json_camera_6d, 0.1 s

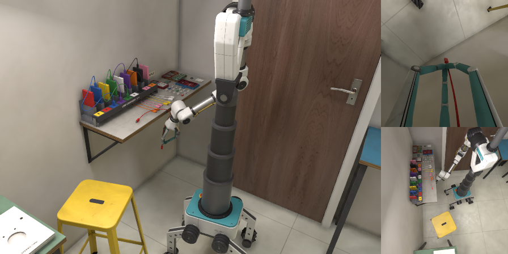R -164 95 2035, -34 69 64, -94 -30 -18, 0, tips 0 -3 200, 5 4 200, -5 4 199. Base. Camera 1737, 4 -85 -52
{"arm": {"position": [-0.164, 0.095, 2.035], "rotation": [-0.066, 0.664, -0.745, -0.937, -0.299, -0.183], "gripper": 0.000, "thumb": [0.000, -0.003, 0.200], "index": [0.005, 0.004, 0.200], "middle": [-0.005, 0.004, 0.199]}, "base": [0.000, 0.000, 0.000]}

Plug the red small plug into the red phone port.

{"arm": {"position": [-0.161, 0.096, 2.035], "rotation": [-0.066, 0.665, -0.744, -0.936, -0.299, -0.183], "gripper": 0.001, "thumb": [0.000, 0.007, 0.196], "index": [-0.007, -0.004, 0.195], "middle": [0.006, -0.003, 0.194]}, "base": [0.000, 0.000, 0.000]}
